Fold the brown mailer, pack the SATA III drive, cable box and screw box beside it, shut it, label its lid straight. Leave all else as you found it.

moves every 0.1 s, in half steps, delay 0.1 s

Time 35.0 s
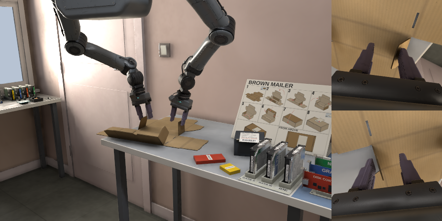C515 R509615629480597510414478546050e552504568 L467615651520598490414522547050e389515638

R490466482501464493500 L469496457
R474474481501462496500 L468496458500502500500
R463484481501462496500e495484520 L463498470504506501500
R457494484501464496500 L457502478509510503460
R453498486501464496500 L452506490510512501460
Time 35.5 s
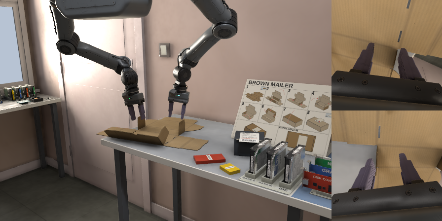C515 R506607624485599505402485515050e555498571 L458614642517598493415518549050e379514636

R454500484501464496500 L450510497511512500460
R454500487501464496500 L449510501513512501500
R456500485500464494500 L450510500513514501461
R454500484500464494500 L451510503513514501500
R454500484501464496500e469494526 L451510503513512501500
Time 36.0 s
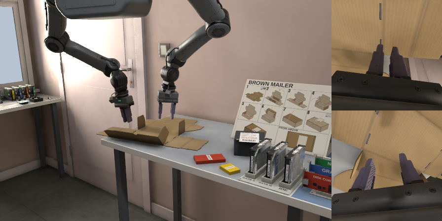C515 R493607619489599501403489481050e548498578 L444616641515599502421511561010e367510635

R457504484501464496500 L450510500513512501500
R459508485501464496500 L452512495513512501500
R461518485501464496500 L453514488513512501500
R469530487501464496500 L454514484513514501500
R477538489501464496500 L457514481513514501500
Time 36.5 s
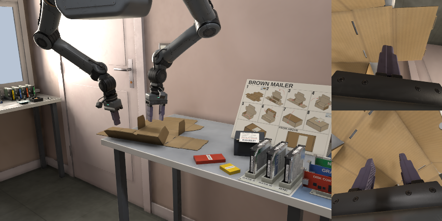C515 R481609615493600499415494448050e539498584 L430619640515598512429502571000e356506632

R484542490501464496500 L459516480513512501500e477488492
R490544490501464496500 L463516473513512501500e480492492
R491546492503464494500 L465512470513514501500
R490546493503464494500 L468510464513514501500
R491544495501466496500e464530485 L472510462513512501500
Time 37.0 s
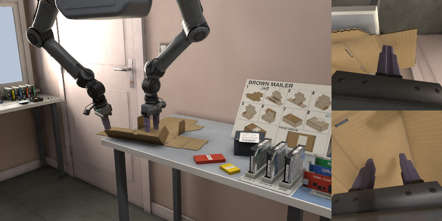C515 R477621613498600499438498421050e527502586 L419623633516596522439492579000e350504629

R496534496500480497500e478532479 L476510461513512501500
R501524496e490522485 L479508458511512500500
R500518500e490514490 L481508457511512500500
R500518500 L486506456513512501500
R500518500 L503504459513512501500
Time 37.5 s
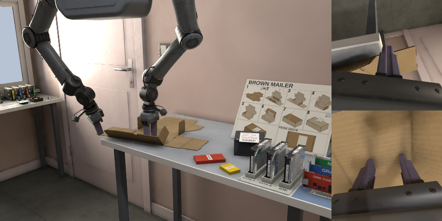C515 R475630612500600499452499412050e521509582 L412626622518593531449482584000e348506624

R501524499 L518502464508508500500
R503526497 L514502480504504501500
R501526496500500500500
hold
L499498499
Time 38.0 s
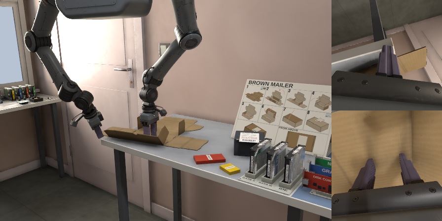C515 R475630612500600500452500412050e520509582 L415627615519591536455476586000e350511621

L503498497
L527498495500498500500
L551500496499496499500
L550500517491490497500
L536496543484484493500e502488521
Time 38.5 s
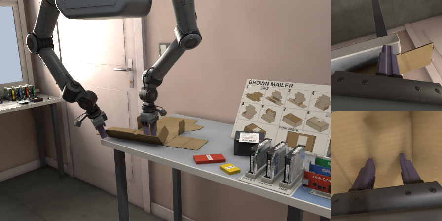C515 R476630613500600500452500412050e520509582 L421627614518592535453477585000e353513621

L539498557480480492500
R500500500500500500500 L497502492501502501500
hold
hold
hold
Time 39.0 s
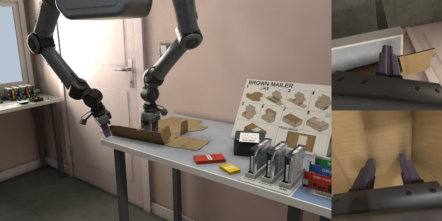C515 R475630612500600500451500413050e521509582 L423626616519593532449481584000e353512622

hold
R499500504500504500500 L499502499501504501500
R497498514500508500500 L500502503503508500500
R500502514 L504500507504510501500
R500510506 L503500508504510501500
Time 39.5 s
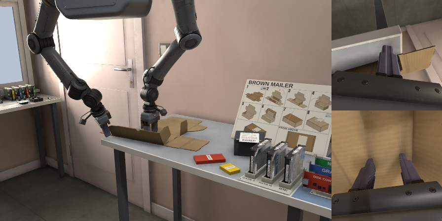C515 R476630615500600500448500415050e519509582 L423626618520592533452479585000e353512622

R500512500 L504502504504510501500
R501516499 L503502506503510503500
L507500515497502500500
L512500525491494497500
L515498528489490497500
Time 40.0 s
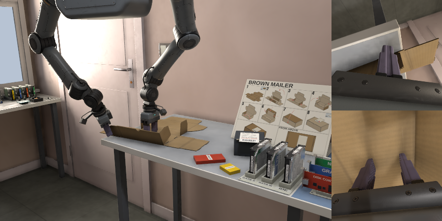C515 R476630616500600500448500415050e518509582 L425626620521592533458478588000e354512623

L515498528490490499500
L513498529490490499500
L516498529489488497500
L523498531483486498500
R501516496 L532498528477482498500
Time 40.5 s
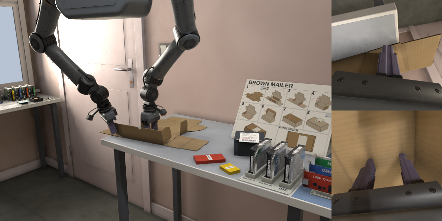C515 R476630616500600500448500415050e518509582 L429626628520594526449487585000e354510625

L540496522476478496500
L547494512474478495500e533510512
L550496500474480495500
L552498492474480495500
L550502476473478494500
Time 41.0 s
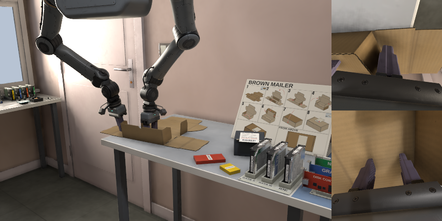C515 R476630616500600500448500415050e518509582 L442625633521598506432510573000e364514628

L547506468474480495500
L542512459474480498500
L537514458476482499500
L520512464482488499500
L506510473490492499500
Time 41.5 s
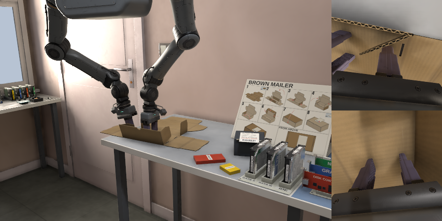C515 R476630616500600500448500415050e518509582 L454627624524596487421527554000e372520625

L499510475494494497500
L499508475494496497500
hold
L497502494
hold
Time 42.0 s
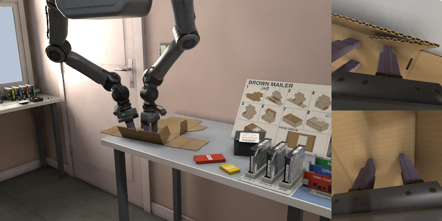C515 R476630616500600500448500415050e518509582 L454629619527595484419531550000e372522623

hold
hold
L499486533500500503500
L502468568503500506500e512482537
L506452586507500507500e514476544
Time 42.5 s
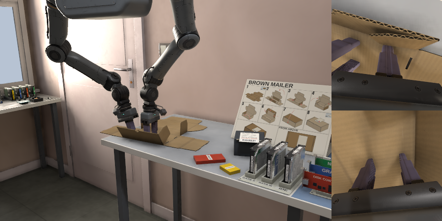C515 R476630616500600500448500415050e518509582 L455626624525595484418530550000e373520626

L507446576509500511500e515478539
L509444572509500511500e521478536
L513446573509502511500
L519458576509500511500
L529472580509500511500
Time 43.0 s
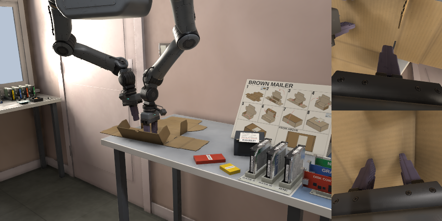C515 R476630616500600500448500415050e518509582 L457613644517598491417519552000e378515635

L533488581510500512500
L537500583510500512500
L540508580509500511500
L539518576510500510500
R501518496 L531546552507500507500
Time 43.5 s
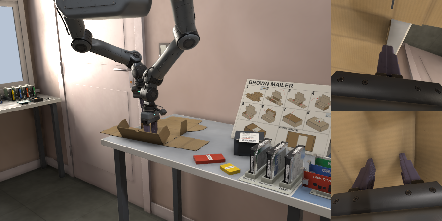C515 R476630616500600500448500415050e518509582 L467610667507600500415506553000e398511641

R501520496500500500500 L520568522504500504500
L507556501503500503500
R500522497 L498530496
L494512497
hold
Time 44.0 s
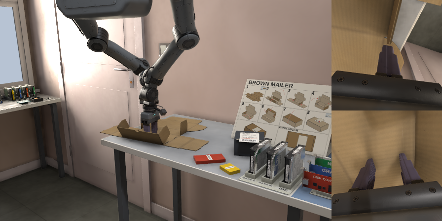C515 R476630616500600500448500415050e517509582 L472622673503600504415500553000e416512638

hold
L490502490
L484500482
L485486481506500497500
L485474478508500494500e430502510
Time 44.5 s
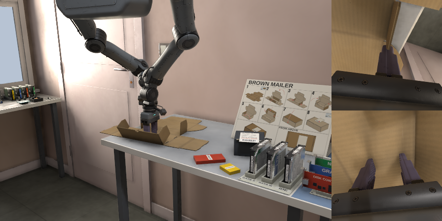C515 R476630616500600500448500415050e517509582 L471622672503600504415500553000e412513638

R501522496500502500500 L480472472508500494500
L478476468507500496500
L478480462507500496500
L478482462508500494500
L475488460507502496500
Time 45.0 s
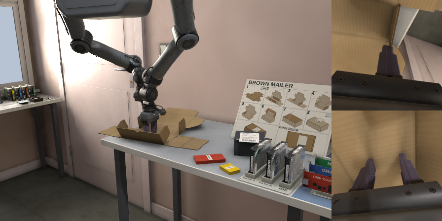C515 R475630617500600500449500414050e517509582 L467613667510598516415500552000e390513639

L474492458507502496500
L475496457507500496500
R506522494 L474500455507500496500
L472506454507502496500
L469512451506502497500
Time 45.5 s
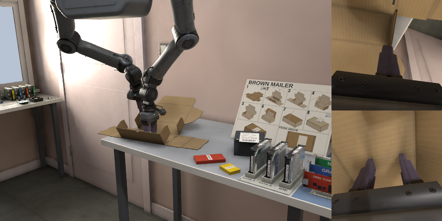C515 R475630617500600500449500414049e517509582 L462608658516595526415500552000e377512637

L465520444501500499500e469498492
L463530440496500502500
L465536447487500507500
L472536460479500513500
L483530478479500513500
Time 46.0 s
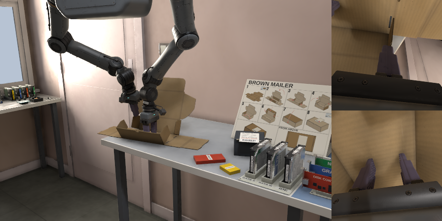C515 R475630617500600500449500414049e517509583 L454611645515596523415500553000e372513635

L487526485483500512500
L490522490490498507500
hold
hold
hold
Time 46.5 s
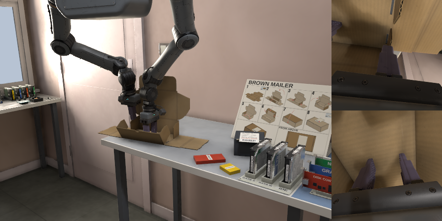C515 R475630617500600500448500415050e517509583 L453613642508599513415500553000e375514634

hold
R505510489 L497514500
R505494489500500500504 L497514497
R505460483 L499514499
R505426489503498497500e557462516
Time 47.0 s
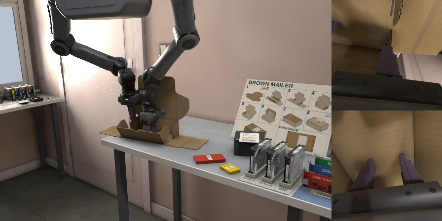C515 R475630616500600500447500415050e519509582 L452613642508599514415500553000e375515634

R507414487504498496500e557456516
R509418481506498497500e554458510
R526432470507496496500
R546448458507496496500
R560464449506498497500
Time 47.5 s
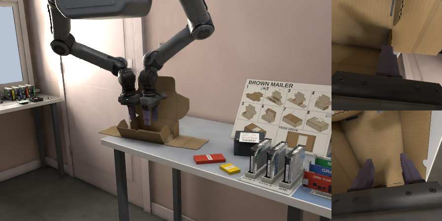C515 R480607610503600506450507414054e540497584 L452613643508599514415500552000e375514634

R564482448506498497500
R558508453506496494500
R552528463506496494500e532500475
R534528488501498499500
R519516509496500504500
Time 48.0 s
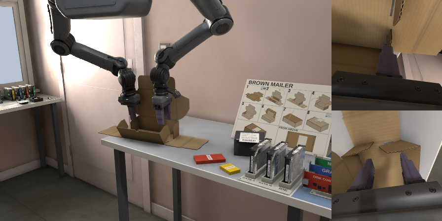C515 R494606599506599511452513413054e552495577 L452613643508599514415500552000e375514634

R512510520493500504500
R512508520494500503500
R512512520494500503500
R512514520493500504500
R510516518493500504500
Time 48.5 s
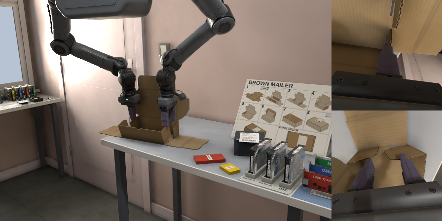C515 R499610604503600506452506413053e552494577 L452613643508599514415500552000e375514634

R509518514494500503500
R504518507
R501516501497500500500
R501516499
R501516499
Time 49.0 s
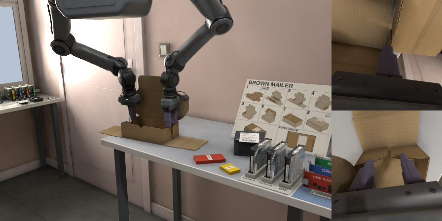C515 R501613608500600501452501412053e550495578 L453613642509599514415500553000e375514634

hold
hold
R500516497 L476488502496500499500
R500518497 L454470508493500496500
L438482521490500493500
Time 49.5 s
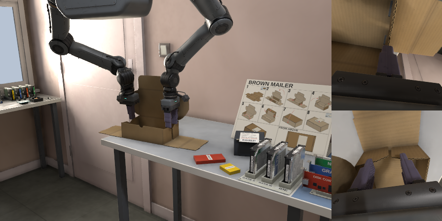C515 R501613608501600502452502412053e550495578 L449611643509599512415502552000e373513634

L431508528487500490500
L424520533487500490500
L422522533487500490500
L423524531488500489500e460470501
L426524531488500489500
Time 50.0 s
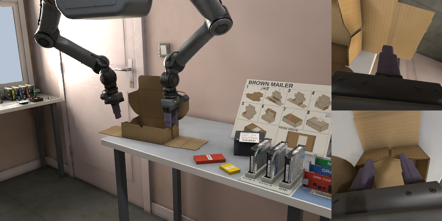C515 R501613608501600502452502412053e550495578 L430614651518598501416515551000e357505634

L430530533490500490500
L434542528488500492500
L444556524487500490500
L459566519488500489500
L482560507491500492500
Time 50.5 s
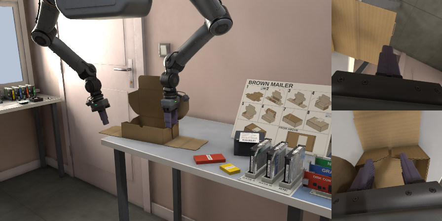C515 R501613608501600502452502412053e550495578 L412626659528596490418529549000e354503633

L499546499496500493500
L508532494
L508518491
L510490493500500497500
L507468493501500496500
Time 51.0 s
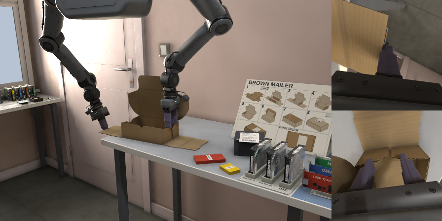C515 R501613608501600502452502412053e550495578 L413635659532594487419535548000e362510632

L510460493503498494500
R498518496 L513462493503498491500
L510476493
hold
hold
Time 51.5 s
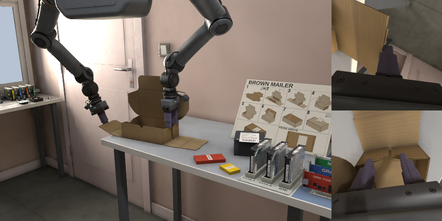C515 R501613608501600502452502412053e550495578 L414626658537592489421537548000e354505631

hold
R498520496 L511484491498498496540
L517470485497498492540
L521468484488502486540
L525468482478506479540
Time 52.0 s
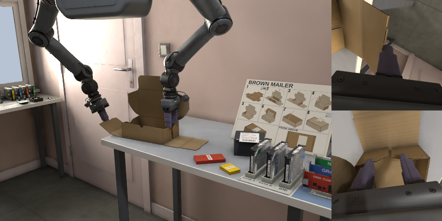C515 R501613608501600502452502412053e550495578 L416622656540591487422541547000e351503631

L527472484475506474540
L527478484474506472540
L529482481474506472540
L536484477475504471540
L545488471478502471537
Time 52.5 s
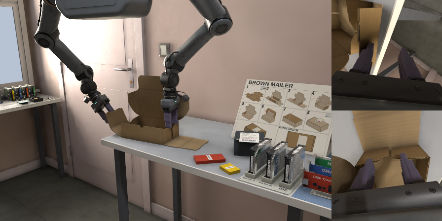C515 R501613608501600502452502412053e550495578 L425615652562570464440572536065e359506634

L550492468481500471500
L552494466484500473500
L553496465488500480500
L557494463493500490500e510512493
L560492463499500499468e494506489
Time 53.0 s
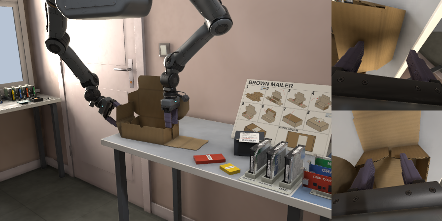C515 R501613608501600502452502412053e550496578 L440612642575550456457587525088e369513633

L560492463e493510485
L559494462501500501500
R497522494 L538498475506500511500
L515502487513500524500
L501506496518502528500
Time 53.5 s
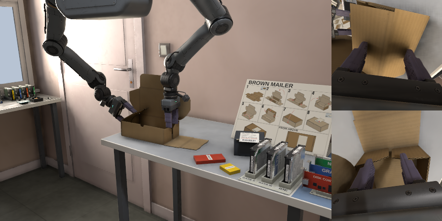C515 R501613609502600502452503412053e550495578 L451611635570558459449581529061e365514630

L501506496518502528500
L501508496516500529500
L501508496516500529500
L501508496516500529500
L501508496515500528500
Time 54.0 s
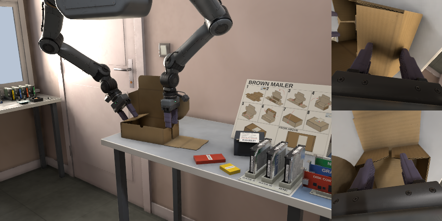C515 R501613609502600502452503412053e550495578 L452613635553579469432562540056e362512630

L501510496516502529500
L503512497518502528500
L503516497518500528500
L503520497516500529500
L503520497516502529500e548512510
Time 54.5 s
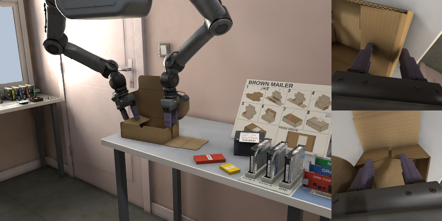C515 R501613609501600502452502412054e550495578 L453615635530594482419535547056e367513632

L501522499518502531482e551512510
L500526506522500526500
L502530510526498522474
L496532516531498516500
L492530520536498509468
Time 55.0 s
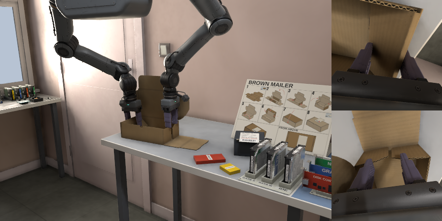C515 R501613609501600502452502412054e550495578 L454622637507600506414503551046e380518632

L490524516534498499500
L495522511531498494500
L493520510530498492500
R494520489 L493512513528498491488
R494516489 L492506514525498488500e503488514
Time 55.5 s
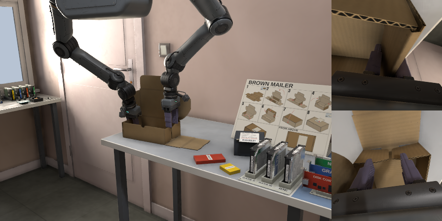C515 R502613609502600502452503412054e550495578 L453626642510594532413492549018e378518631

R494510489 L495504511524498487500
R496502490 L490504510520498491500
R496498490 L488502510513496498494
R497498494
L495504509506498503507
